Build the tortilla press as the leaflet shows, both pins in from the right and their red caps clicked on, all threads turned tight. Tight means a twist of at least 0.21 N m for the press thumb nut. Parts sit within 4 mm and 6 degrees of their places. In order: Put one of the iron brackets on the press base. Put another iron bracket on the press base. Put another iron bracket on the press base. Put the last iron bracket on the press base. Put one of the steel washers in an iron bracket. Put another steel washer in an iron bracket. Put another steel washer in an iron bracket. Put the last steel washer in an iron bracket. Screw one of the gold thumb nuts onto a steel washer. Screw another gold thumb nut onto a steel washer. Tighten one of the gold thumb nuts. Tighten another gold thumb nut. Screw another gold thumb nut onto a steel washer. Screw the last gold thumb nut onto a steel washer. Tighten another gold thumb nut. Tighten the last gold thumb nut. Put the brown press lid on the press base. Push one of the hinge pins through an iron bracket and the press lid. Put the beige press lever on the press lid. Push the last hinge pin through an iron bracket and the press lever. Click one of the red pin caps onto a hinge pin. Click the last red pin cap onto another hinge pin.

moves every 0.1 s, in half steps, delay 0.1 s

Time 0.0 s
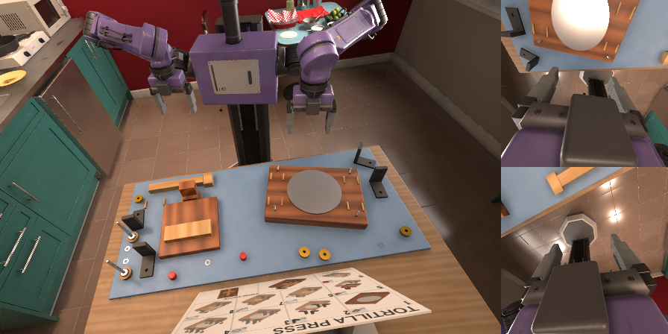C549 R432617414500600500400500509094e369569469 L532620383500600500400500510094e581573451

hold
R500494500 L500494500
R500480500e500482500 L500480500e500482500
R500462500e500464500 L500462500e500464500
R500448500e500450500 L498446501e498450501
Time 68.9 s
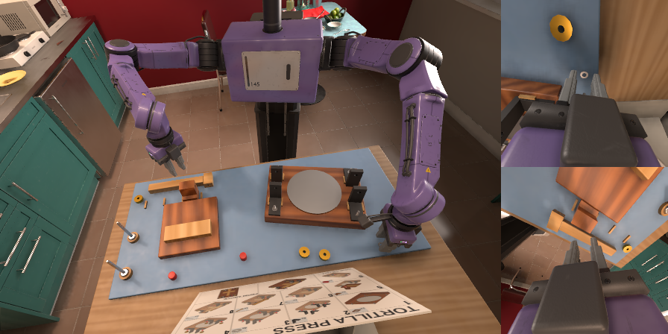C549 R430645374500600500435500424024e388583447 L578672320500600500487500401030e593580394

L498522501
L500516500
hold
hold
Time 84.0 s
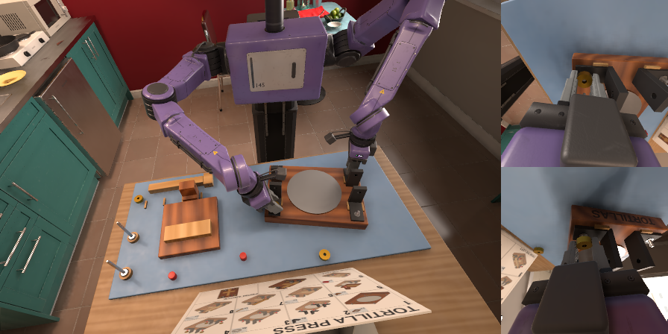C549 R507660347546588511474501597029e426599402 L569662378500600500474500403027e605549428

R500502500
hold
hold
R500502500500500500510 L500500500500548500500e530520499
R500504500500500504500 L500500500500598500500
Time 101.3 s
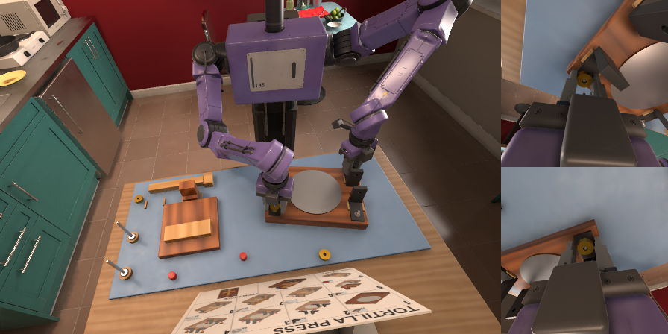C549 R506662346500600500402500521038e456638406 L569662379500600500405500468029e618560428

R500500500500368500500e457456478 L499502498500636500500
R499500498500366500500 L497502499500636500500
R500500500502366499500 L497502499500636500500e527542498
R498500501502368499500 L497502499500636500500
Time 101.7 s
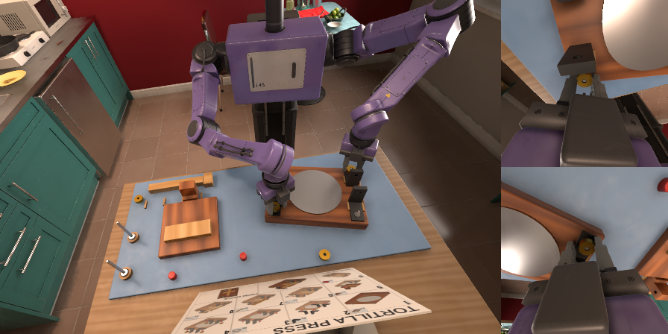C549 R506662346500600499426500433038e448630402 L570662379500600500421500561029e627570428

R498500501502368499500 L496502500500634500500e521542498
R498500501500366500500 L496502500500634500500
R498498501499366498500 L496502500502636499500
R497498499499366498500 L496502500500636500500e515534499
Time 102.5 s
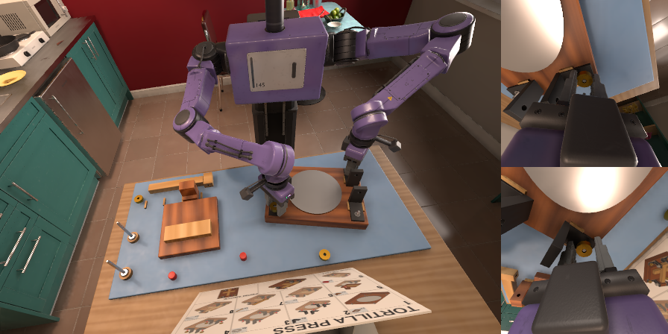C549 R506662346500600500579500438038e442619399 L570662378501600499575500567029e633582428

R498500501500366500500 L497502503502634499500
R498500501500366500500 L497502503502636499500
R500498500501366497500 L497502503502636499500e506526500
R500498500502366499500 L498502505502636499500
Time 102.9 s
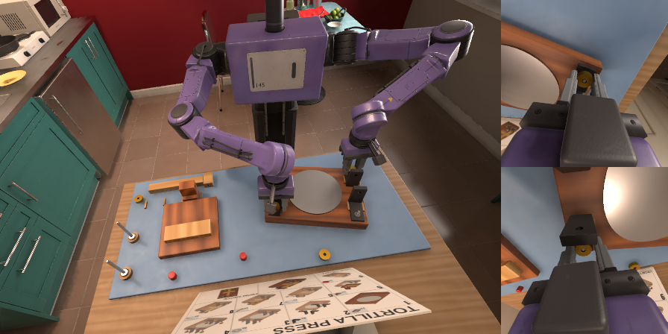C549 R506662346499600500598501520038e441613398 L570662378500600499599499485029e634587428

R500498500500366500500e499478496 L500502504502634499500
R501498502500366500500 L500502504501636497500
R501498502499366498500 L500502504501628497500
R501500502499366498500 L501500502500588500500
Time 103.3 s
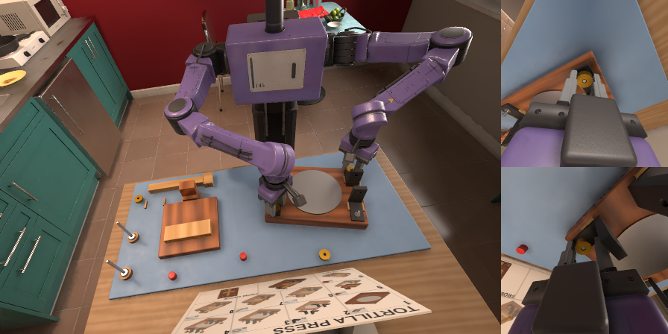C549 R506662346499600500547500588038e440608398 L569662378500600499552499415029e635591428

R500500500500374500500 L501500502500540500500
R500498500500416500500
R500498500500460500462
hold
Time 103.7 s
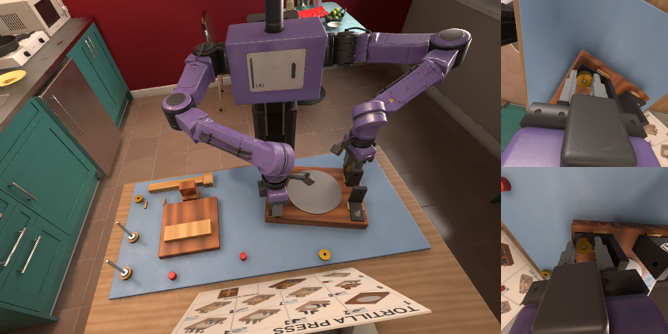C549 R506662346500600500483500599038e440605398 L569662378499600499527499404029e635591429

hold
hold
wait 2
R501500502500550500500e504516499 L501500502500500500510
R501500502500598500500 L501500502500492500509
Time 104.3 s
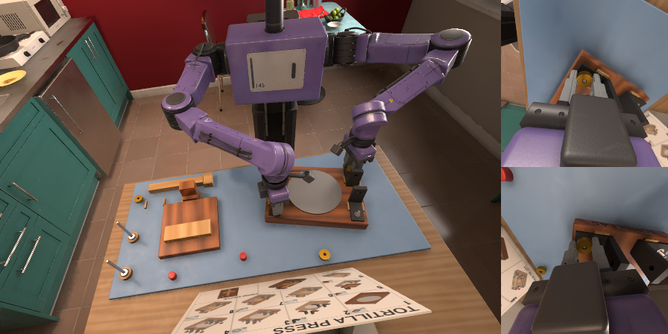C549 R506662346500600499480500598029e440606398 L569662378499600499527499404030e635591429

R501500502500628500500 L501500502500450500500
R501500504502634499500 L499500503500404500500e497490497
R500500504502636499500e503528503 L499498503500374500500
R500500506500636500500 L499500503500366500500
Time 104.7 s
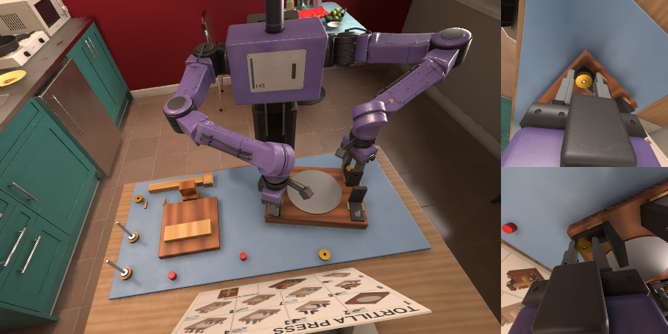C549 R506662345500600500556500583029e440610398 L569662378500600499562499421038e635590428

R503500507500636500500 L501498502500366500500
R503500507500634500500 L501498502500366500500
R504500509502634499500 L499498503500366500500e492478497
R505500509502636499500 L501498504500366500500
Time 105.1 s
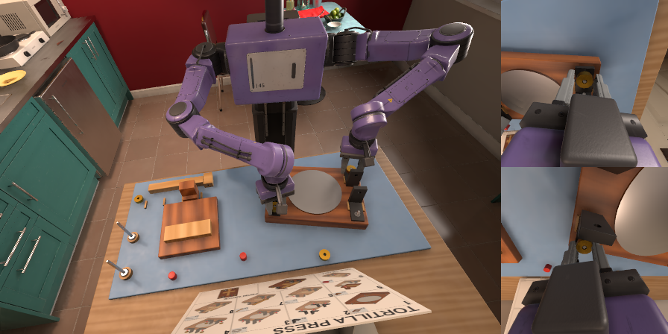C549 R505662345499600500599501510029e441615399 L569663378501600499600499497038e633585428

R505500509502636499500e509536507 L501498504498366501500e494480500
R506500504500636500500 L503500501500366500500
R506500504500634500500 L500500500500366500500e490476497
R506500504500634500500 L500498500500366500500
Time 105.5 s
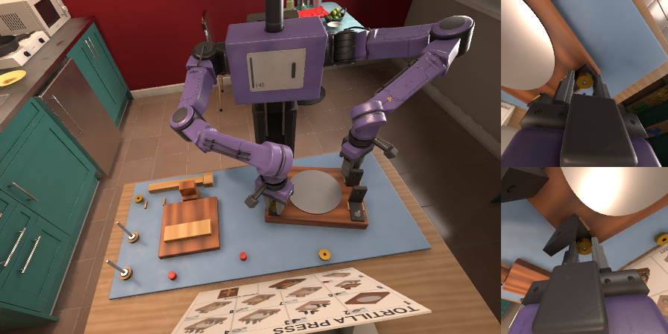C549 R505662346500600500571500430027e442620400 L569662378501600500567500574038e632581428

R506500504500636500500 L501500502500366500500
R508500503500636500500 L501500502500366500500e487470501
R508500503500636500500 L503500501500366500500
R508502503499636498500 L503500501500366500500e485470501
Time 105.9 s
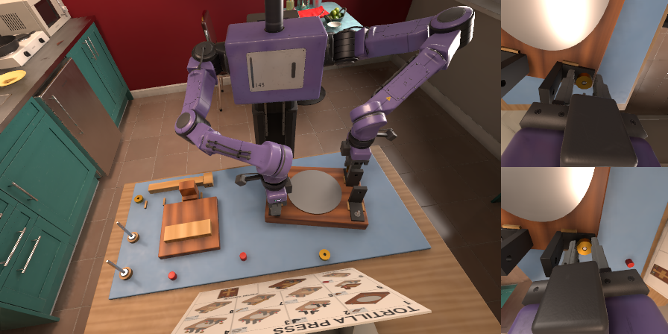C549 R505662346500600500492500400027e445625401 L569662378501600500486500599038e629575427

R508502503499636498500 L503498501498366501500
R507502502499634498500 L501500502498366501500e478464500
R507502502499634498500 L501498502500366500500
R507502502499634498500 L501500502501368502500e472460500
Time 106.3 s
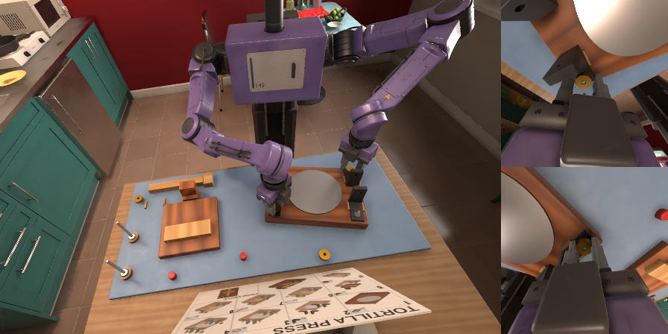C549 R505662346500600500419500442027e448630402 L569662378500600500415500553038e625568427

R507500502498628501500e529534515 L502500499500374500500
R507500502498620501500 L500500500500382500500
R507502502499590498500 L502500499500382500500e464460501
R507502502499550498500 L501498502498376501500
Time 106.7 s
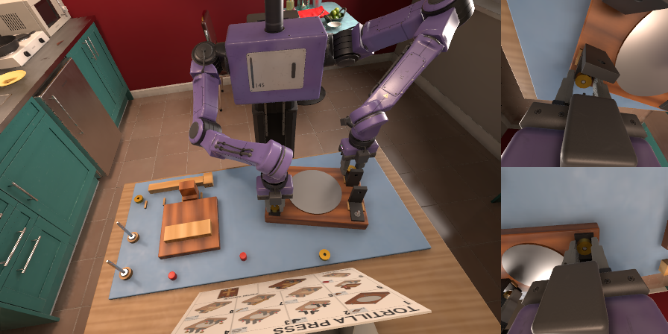C549 R505662346499600500402499518027e454637405 L569663378500600500403500475038e618560427

L501498502498400501500e467466502
L500498500498444501462
L502502499
hold
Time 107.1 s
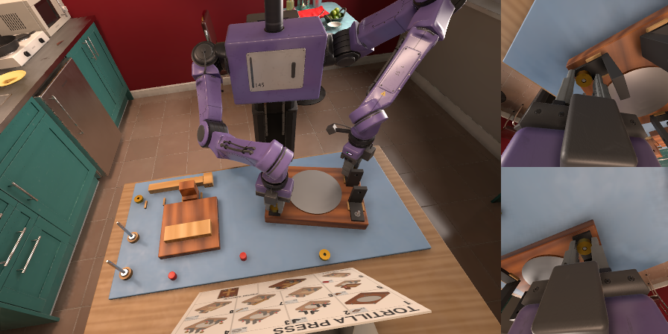C549 R505662346499600500405499531027e456638406 L569662379500600500431500428027e614556428

hold
hold
hold
R502500499500500500500
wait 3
R502500499500500500511 L501502497501548502500
R502500499500492500500 L501502497501596502500e540538499
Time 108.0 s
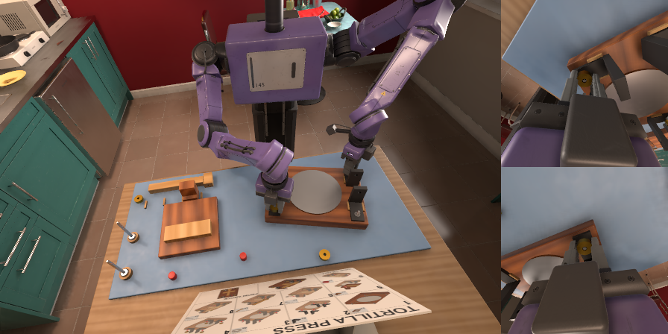C549 R505662346499600500405499531032e456638406 L569662379500600500426500433027e615556428

R504500500499452498500 L501502497500628500500
R504500500499406498500 L499502498500634500500e549554498
R502500499499376498500e467474487 L499502498500636500500
R500502500500368500500e456458480 L499502498500638500500
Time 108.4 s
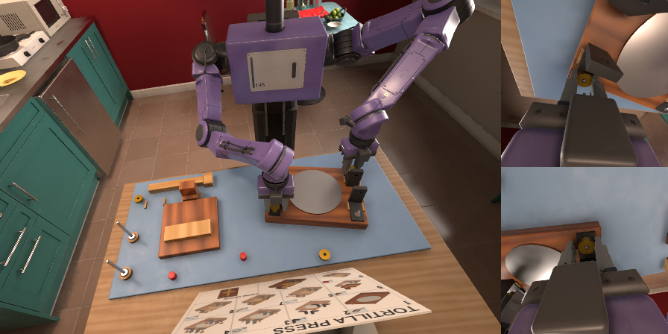C549 R506662346500600500402500482039e453636405 L570662379500600500400500509027e623565428

R498500501500366500500 L499502496502638499500
R498500501500366500500 L497502497502638499500e525542497
R500500500502366499500 L497502497500638500500
R499502498502372499500 L495502498500632500500
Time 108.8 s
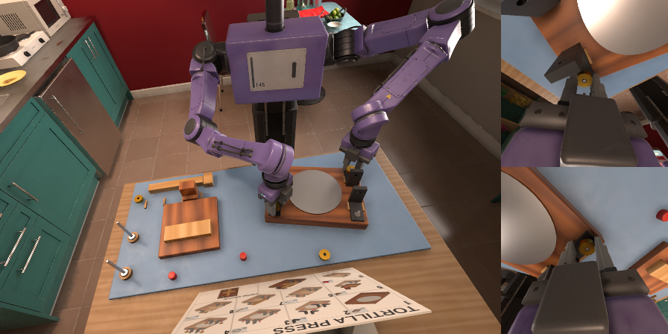C549 R507662346500600500451500413038e447629402 L570662379501600500444500583027e628573428

R497500499502400499500 L496502500500606500500e515530499
R497500499500430500500 L496502500500574500500
R496500500500450500500 L494502500500554500500
R497500499499456498500 L494502500500548500500
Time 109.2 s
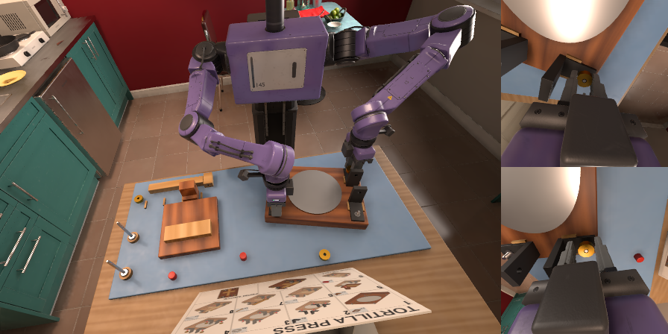C549 R507662346500600500503500400038e445625401 L570662378501600500495500600027e630577428

R498500501499456498500 L494502500500548500500
R498500501500450500500 L494502502500552500500
R498498501500424500500 L494502502500578500500e509522501
R497498499500394500500 L494502502500610500500
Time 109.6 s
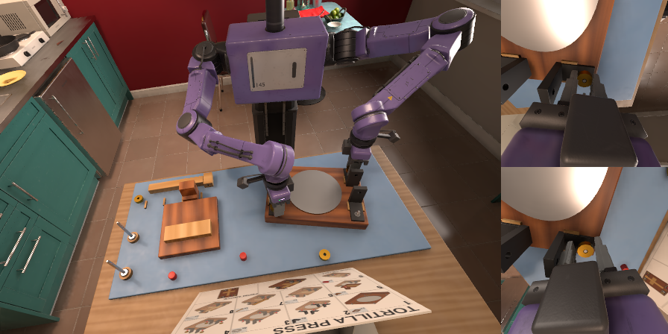C549 R507662346500600500538500407038e444623400 L570662378501600500531500595027e631579428

R496500501500374500500 L494502502502630499500
R496498501500368500500 L494502502502636499500e510530498
R498500501500366500500 L495502504502638499500
R498500501499366498500 L495502504502638499500
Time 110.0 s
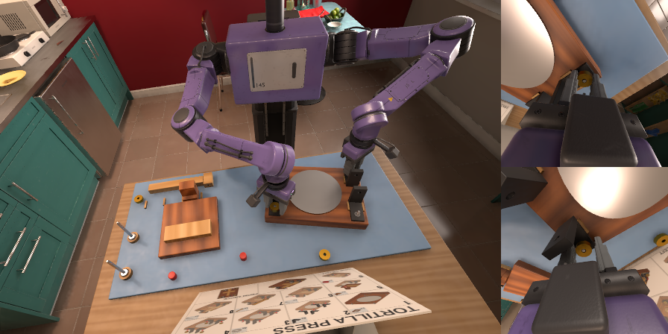C549 R506662346499600500594501466038e442617399 L570662378501600499592500540027e633584428

R498500501499366498500 L495502504502638499500
R498498501500366500500 L498502505501638497500e506526500
R498498501500366500500 L498502505499638498500
R498498501500366500500e497480497 L500502504499638498500
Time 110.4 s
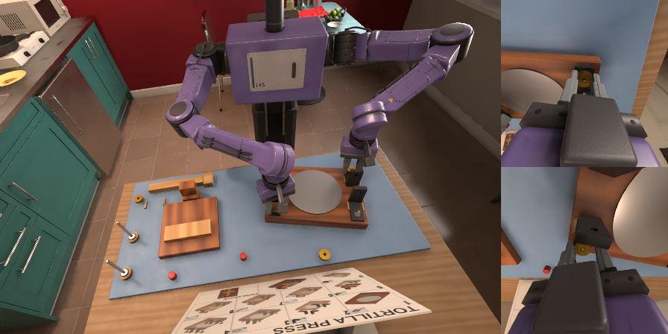C549 R506663346499600500591501541038e441613399 L569662378500600499594500465027e634587428

R499498503500366500500 L500502504501638497500
R501498502500366500500 L500502504499628498500
R500498500500366500500 L501502504499588498500
R500498500502374499500
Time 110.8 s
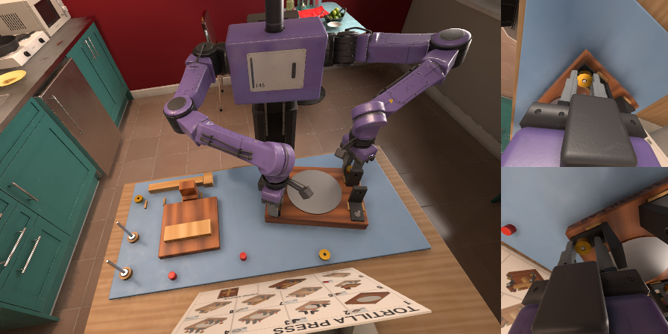C549 R506662346500600500517501599038e440608398 L569662378499600499532499405027e635591428

R498500501502416499500 L503502501499512498500
R501500502500460500462
hold
R500498500
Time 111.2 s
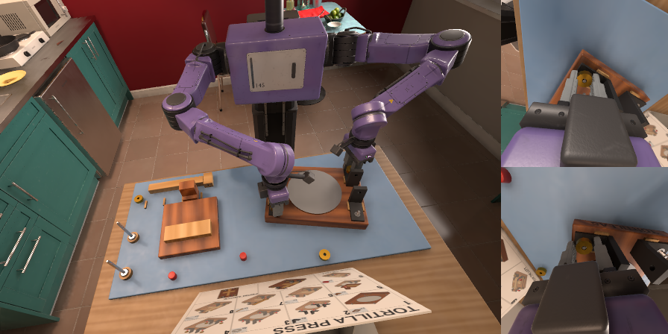C549 R506663346500600500479500598027e440606398 L569662378499600499528499404027e635591428

hold
hold
hold
hold
hold
R501496502
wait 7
R500496500500550500500e499516503 L503502501499502498511
R500496500500598500500 L503502501499494498500e499504498
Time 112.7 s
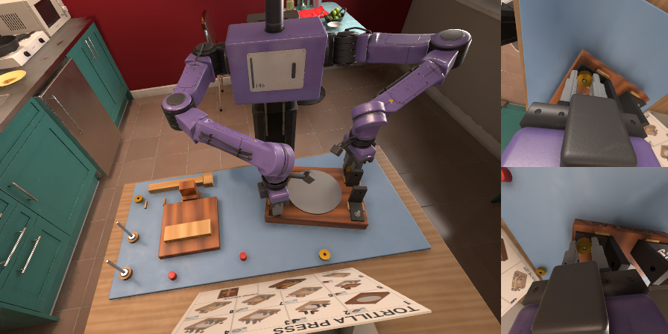C549 R506663346500600500487500599027e440606398 L569662378499600499528499404027e635591428

R499496498500630500500 L503502501499452498500
R499496498500632500500 L501498502500404500500
R498496501500634500500 L499496503500374500500e495482498
R498496501500634500500 L501498502500366500500
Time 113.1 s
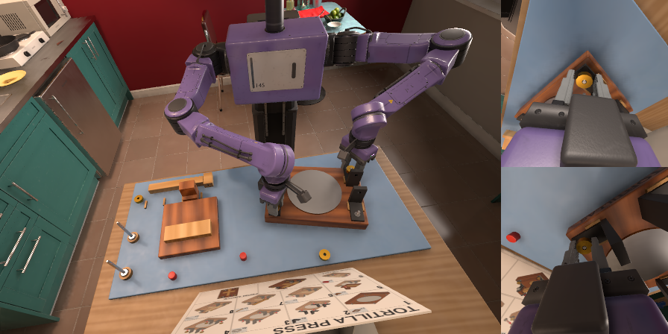C549 R506663345500600500566500575027e441611398 L569663378500600499570500428038e635590428

R498496501500634500500 L501500502498364501500
R498496501500634500500 L501500502498362501500e496484500
R497496503500634500500 L499498503500362500500
R497496503500634500500 L501498502500364500500
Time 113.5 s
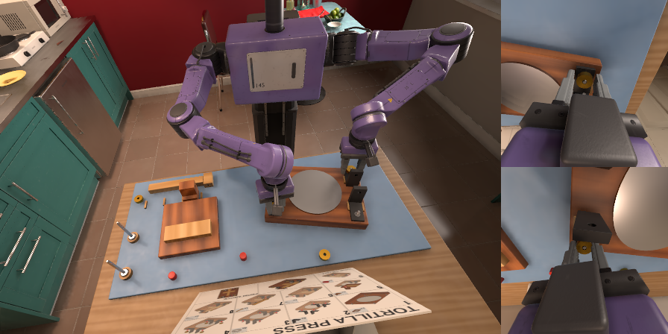C549 R505663345500600500600500498027e441615399 L569663378500600499600500509038e634586428

R497496503500634500500e505532507 L501498502500364500500
R500496504500634500500 L499500503500364500500e490476497
R500496504500634500500 L499500503500364500500
R500496504500634500500 L501498502500364500500e489474498
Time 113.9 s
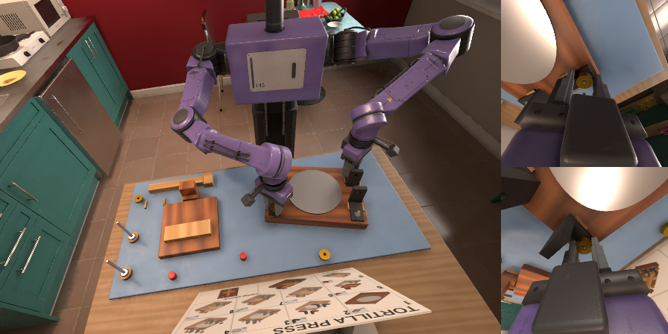C549 R505663345500600500563500422027e442621400 L569663378501600500556500583038e632581428

R500496506500634500500 L501498502500364500500
R502496506500634500500 L499498503500364500500e487472499
R502496506500634500500 L499500503500364500500
R502496506500632500500 L501498502500362500500e483468500
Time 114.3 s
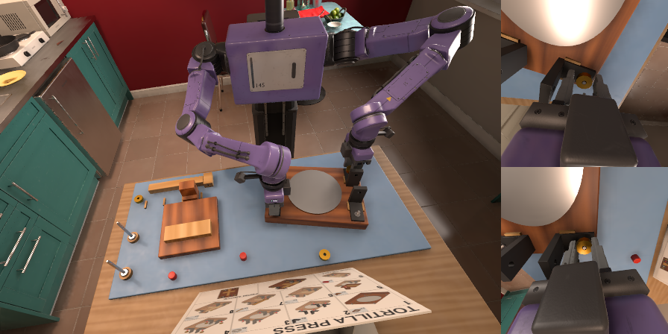C549 R505663346500600500480500402027e444626401 L569663378500600501471500596038e629576427

R504496505500632500500 L501498502498362501500
R503496503500634500500 L500498500498364501500e478464500
R503496503500634500500 L499498503500364500500
R505496502500632500500 L501500502500366500500e471460498
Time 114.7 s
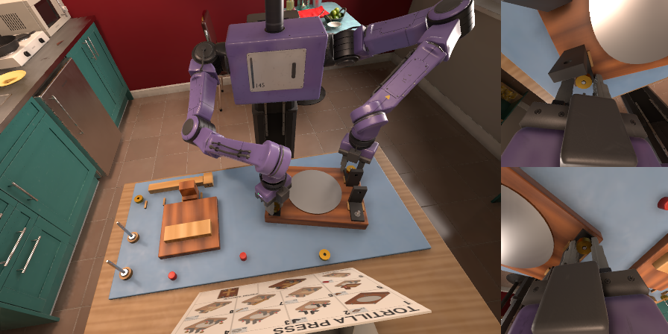C549 R505663347500600500418500442027e446630403 L569663378500600500412500548038e626570428

R504496500500626500500e528528513 L501500502500372500500
R504496500498618501500 L499500503500380500500
R503496501498588501500 L499498503500380500500e462458502
R503496501499548498500 L498498501500374500500
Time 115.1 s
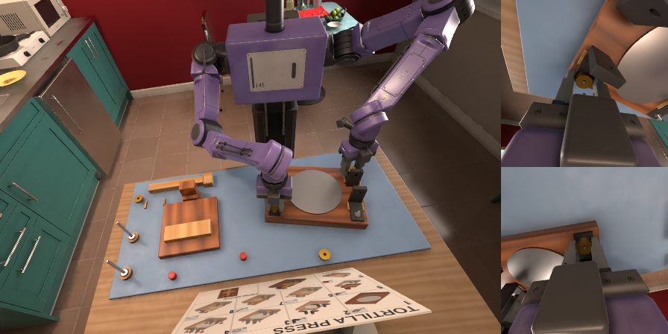C549 R505663347500600500403499524027e454638406 L569663378500600500409500458038e619560427

L498498501498366501500e449454502
L500498500498364501500
L501498502498394501500
L501498502500444500462
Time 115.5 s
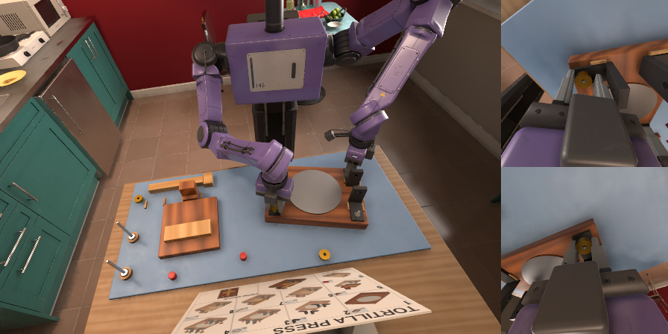C549 R506663347500600500405500531027e456639407 L569663378500600499469499405038e608552428

L501500502500482500500
hold
L500500500
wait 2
R501496502500500500511
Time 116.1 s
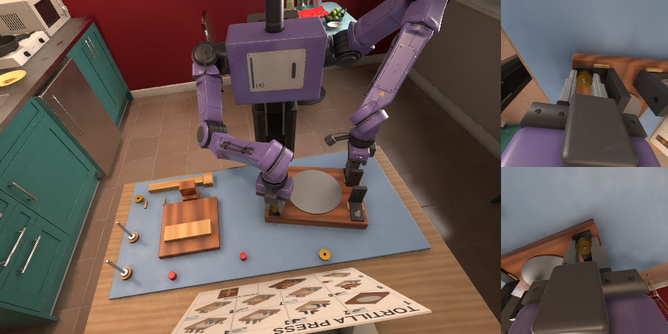C549 R506663347500600500405500531027e456639407 L569663378500600500477500403029e607551428

hold
hold
hold
R499502498500488500500
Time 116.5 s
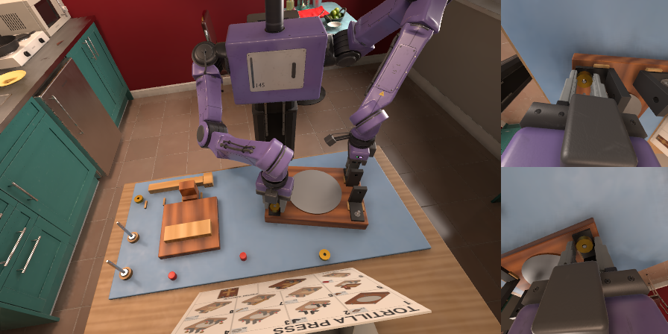C549 R506662347500600500405500531038e455638406 L569663378500600500477500403029e607551428

R499500496500446500500
R498500494498400501500
R499500496499372498500e466470485
R499500498499364498500e456458480 Le508504499
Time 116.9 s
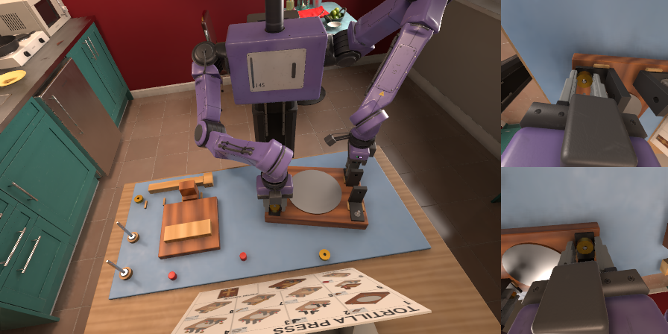C549 R506662346500600500402500479038e452636405 L569663378500600500477500403029e607551428

R500500500500364500500
R500500500500366500500 L500500500500512500500
R501498502502366499500 L500500500500554500500
R498498501502366499500 L500500500500598500500e547536499
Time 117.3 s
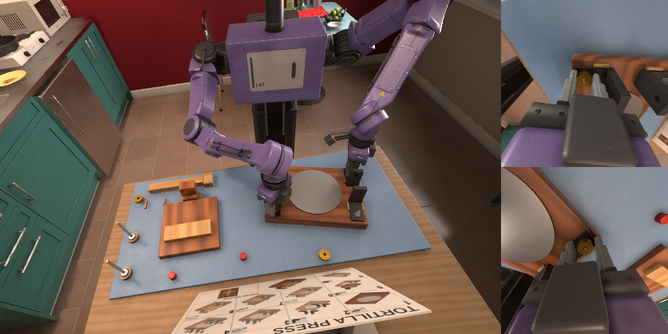C549 R505662346500600500454500411038e446629402 L569663378500600500466500406029e609552428

R500500500500364500500 L500500500500624500500
R500500500500364500500 L500500500501632502500e558552499
R500498500500364500500 L500500500500632500500e553552499
R500498500500364500500 L500500500500632500500
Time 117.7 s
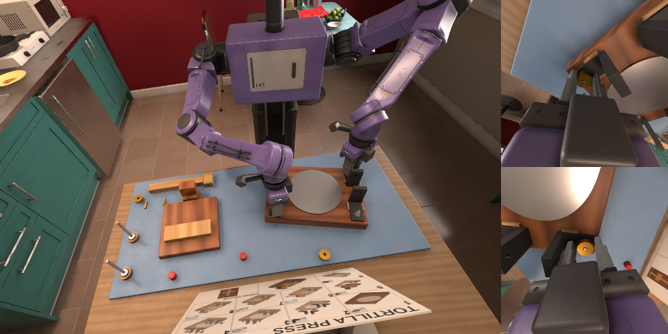C549 R506662346500600500530500405038e444624401 L569663379500600500412500452029e617558428

R500500500500364500500 L499500498500632500500e540550498
R500500500500364500500 L497500499502634499500
R498500501502366499500 L497500499502634499500e529546497
R498500501502366499500 L497500499500634500500
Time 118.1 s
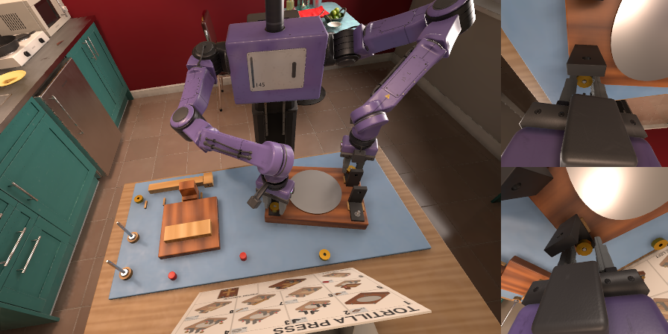C549 R506662346499600500596501473038e441617399 L570663379500600501411500546029e626569427

R498500501501364497500 L497500499500632500500
R500498500499364498500e493478498 L497500499500632500500e520538501
R498498501499364498500 L496500500500634500500
R498500501500364500500 L496500500500628500500
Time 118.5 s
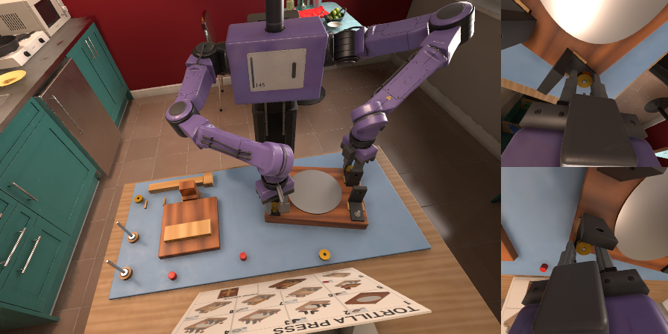C549 R506662346500600500588500548038e440613399 L570663378501600500467500594029e629575427

R497498499500364500500 L496500501500602500500
R497500499500364500500 L496500501500574500500e508520499
R497500499500364500500e499480498 L496500501500558500500
R500500500500364500500 L496500501501554502500
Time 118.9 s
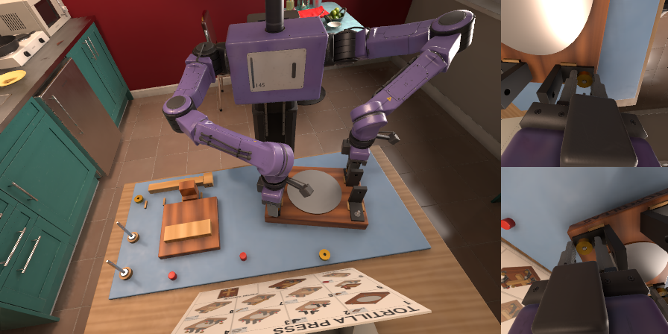C549 R505662346499600500507500600038e439607398 L570663378501600499533500594029e632580427

R500498500500364500500 L496500501501554502500
R500498500502376499500 L496500501500554500500
R498498501502418499500 L496500501500554500500
L496500501502552499500
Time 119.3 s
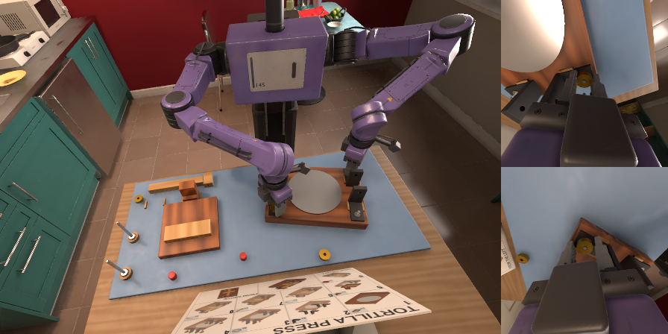C549 R506662346500600500439500580038e439604398 L570663378501600499560500580029e632582428

R498500501500492500500 L498500501502552499500
L498500501500552500500e504514500
L500500500500554500500
L500500500500554500500
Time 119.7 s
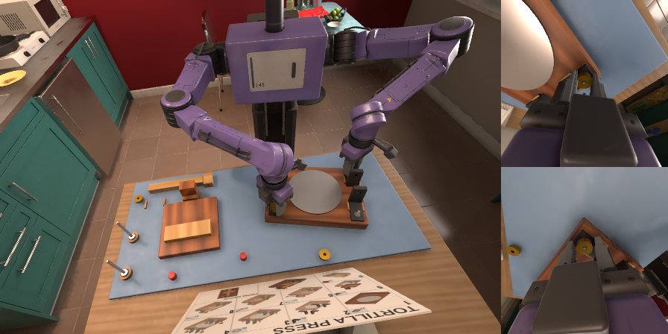C549 R505662346500600500433500574038e439603398 L570663378501600500586499551027e633584428

L500500500500554500500
L500500500500482500500
hold
hold
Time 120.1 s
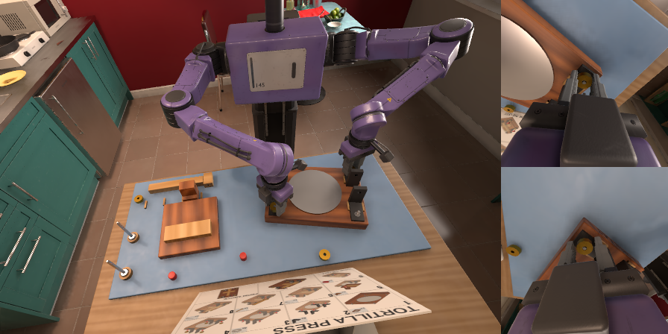C549 R505662346500600500433500574038e439603398 L570663378501600500587499549027e633584428

hold
hold
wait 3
R500502500
hold
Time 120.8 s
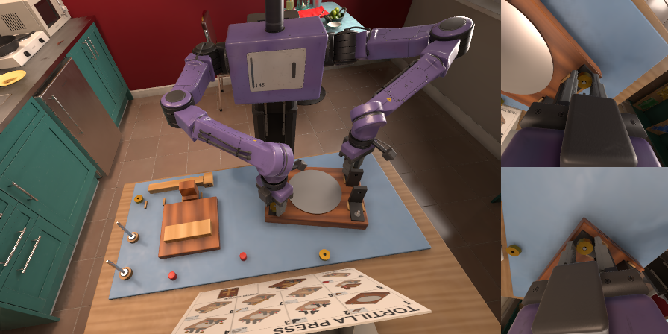C549 R505662346500600500433500574038e439603398 L570663378501600500586499550027e633583428

R500502500500500500462
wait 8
R500502500
hold
hold
R500502500500546500500
